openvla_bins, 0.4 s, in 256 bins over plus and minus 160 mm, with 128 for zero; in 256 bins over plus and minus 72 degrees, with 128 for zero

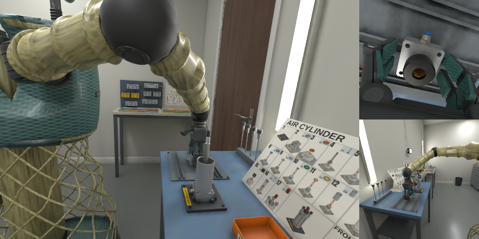R 75 172 752, -6 97 22, -13 -23 97, 79. Base. Camera 376, 6 -97 -22

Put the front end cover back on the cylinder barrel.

128 131 129 128 128 128 120 128 128 128
